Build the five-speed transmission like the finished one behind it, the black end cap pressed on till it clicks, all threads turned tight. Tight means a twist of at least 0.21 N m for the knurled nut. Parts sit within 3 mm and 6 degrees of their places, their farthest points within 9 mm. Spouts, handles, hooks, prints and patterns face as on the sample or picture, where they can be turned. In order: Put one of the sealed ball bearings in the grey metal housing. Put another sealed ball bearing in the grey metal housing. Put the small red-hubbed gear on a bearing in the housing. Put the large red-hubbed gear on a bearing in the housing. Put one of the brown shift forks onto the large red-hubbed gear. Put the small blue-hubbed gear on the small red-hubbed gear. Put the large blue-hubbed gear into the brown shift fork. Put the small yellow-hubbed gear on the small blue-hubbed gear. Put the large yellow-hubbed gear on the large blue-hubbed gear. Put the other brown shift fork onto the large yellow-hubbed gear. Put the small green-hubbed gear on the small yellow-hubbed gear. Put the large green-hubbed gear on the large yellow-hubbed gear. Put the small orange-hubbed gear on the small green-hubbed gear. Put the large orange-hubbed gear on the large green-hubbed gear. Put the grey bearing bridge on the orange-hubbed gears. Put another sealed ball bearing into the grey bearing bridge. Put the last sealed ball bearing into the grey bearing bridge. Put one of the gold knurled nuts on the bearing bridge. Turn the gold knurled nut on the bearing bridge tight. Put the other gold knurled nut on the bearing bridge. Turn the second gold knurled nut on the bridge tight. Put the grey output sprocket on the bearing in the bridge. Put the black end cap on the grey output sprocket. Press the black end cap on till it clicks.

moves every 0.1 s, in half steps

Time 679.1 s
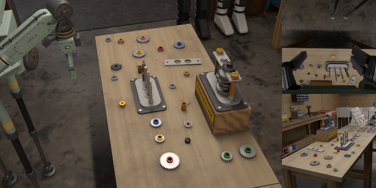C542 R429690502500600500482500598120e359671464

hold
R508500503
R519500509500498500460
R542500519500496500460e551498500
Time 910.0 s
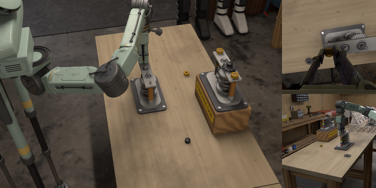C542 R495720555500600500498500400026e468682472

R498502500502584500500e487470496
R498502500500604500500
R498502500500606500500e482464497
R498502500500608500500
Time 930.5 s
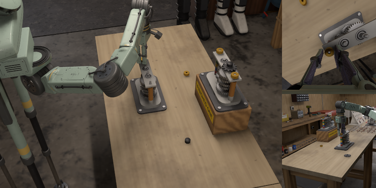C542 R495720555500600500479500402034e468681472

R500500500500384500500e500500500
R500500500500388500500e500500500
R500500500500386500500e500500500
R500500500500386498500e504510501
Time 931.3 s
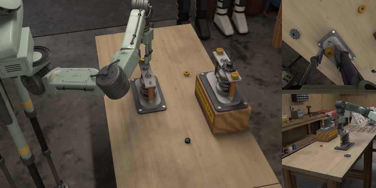C542 R495720555500600500586500448034e469684472

R500500500500500500482
R500500500
hold
hold
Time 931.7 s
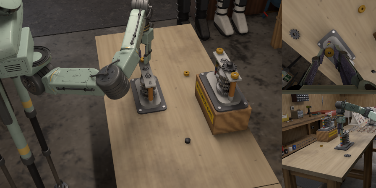C542 R495720555500600500586500448027e469684472

hold
hold
hold
hold
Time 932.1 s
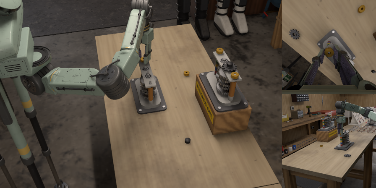C542 R495720555500600500586500448026e469684472

R500500500500526500500e494488497
R500500500500568500500
R500500500500602500500e485464495
R498500500500612500500
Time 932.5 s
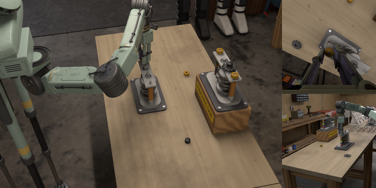C542 R495720555500600500557500418026e467680472

R498500500500614500500e482458497
R498498500500612502500e480456499
R498498500500612502500e492480501
R498498500500612500500
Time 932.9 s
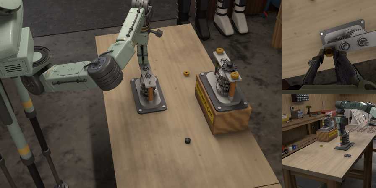C542 R495720555500600500479500402026e464673471

R498498500500614500500e502502500
R498498500500612500500
R498498502502614500500e502506500
R498498502502612500500
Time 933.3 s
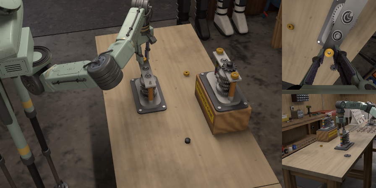C542 R495720555500600500414500449026e464673471

R498498502502612500500e502508498
R498498502500614500500
R498498502500612500500e498496500
R498498502502614500500e500500498
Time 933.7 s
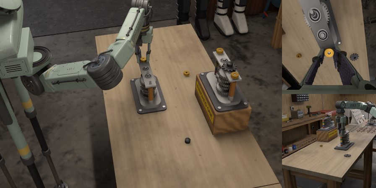C542 R495721555500600500404500529026e464672471

R498498502502612500500e500502498
R498498502502614500500e500500500
R498498502502612500500e500502500
R498498502502614500500e502502500
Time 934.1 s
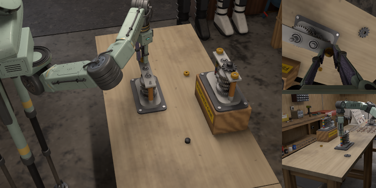C542 R495721555500600500456500590026e464672471

R498498502502612500500e506510501
R498498502502612500500
R498498502502614500500e498498500
R500498502502614500500e500502500
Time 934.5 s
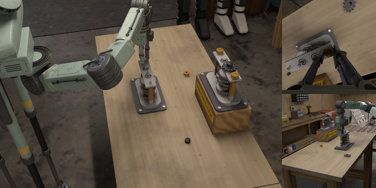C542 R495721555500600500536500593026e464672471

R500498502502612500500e500502500
R500498502502612500500e500500500
R500498502502612500500
R500498502502612500500
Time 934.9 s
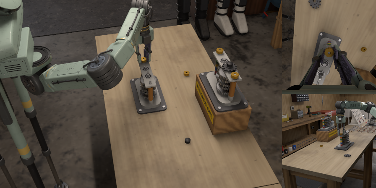C542 R495721555500600500593500537026e463671471

R500498502500588500500e492482501
R500498502500546500500
hold
hold
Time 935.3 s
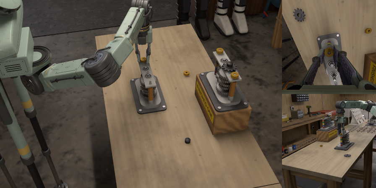C542 R495721555500600500600500498026e462669471

R500496500500500500510
R500496500500500500508
hold
R500500500
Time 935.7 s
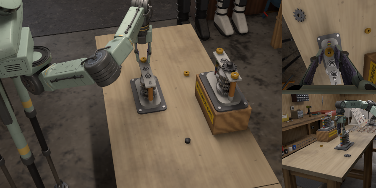C542 R495720555500600500600500497034e462669472

R500502500500492500500
R500502500500454500500
R500500500500412500500
R500500500500392500500e518542499
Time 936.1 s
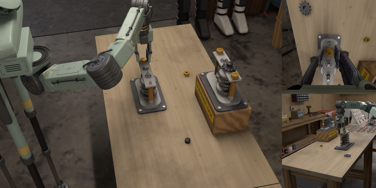C542 R495720555500600500596500530034e464673471

R500500500500388500500
R500500500500386500500e518540503
R500500500500386500500
R500500500500388500500e504506503
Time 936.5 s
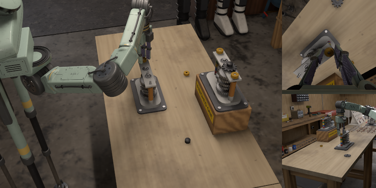C542 R495720555500600500544500590034e468682472

R500502500500388498500e500500500
R500500500500388498500e498494500
R500502500500384500500e500500500
R500500500498386500500e502502502
